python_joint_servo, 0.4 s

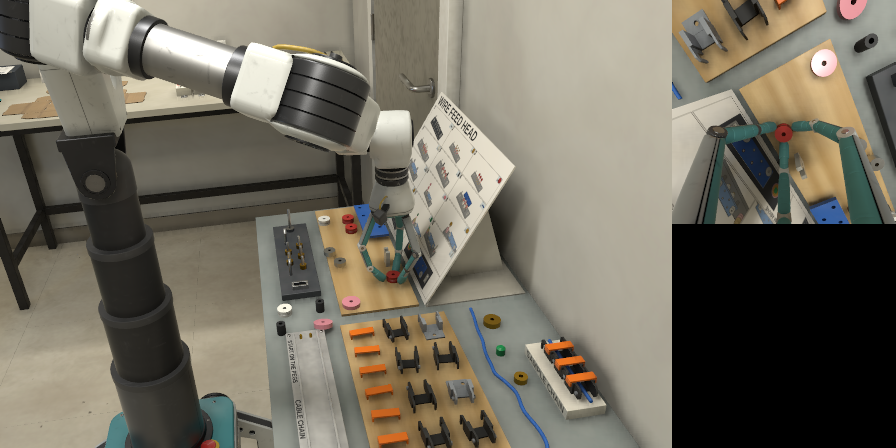R joints 76 30 -113 102 69 -64 -42, 509 -80 18, 0 0 -100, -53 85 0, 27, tips 0 -20 199, 17 10 199, -17 10 199. Torso joints 485. Camera 279 -1098 715, 11 87 -49, 99 -15 -5
arm.servo_j([1.320, 0.526, -1.974, 1.787, 1.207, -1.119, -0.742])
arm.gripper.move(0.027)
arm.move_thumb(0.000, -0.020, 0.199)
arm.move_index(0.017, 0.010, 0.199)
arm.move_middle(-0.017, 0.010, 0.199)
torso.move(0.485)

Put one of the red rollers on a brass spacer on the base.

arm.servo_j([1.320, 0.526, -1.973, 1.786, 1.208, -1.119, -0.742])
arm.gripper.move(0.009)
arm.move_thumb(0.000, -0.014, 0.197)
arm.move_index(0.009, 0.006, 0.197)
arm.move_middle(-0.009, 0.006, 0.197)
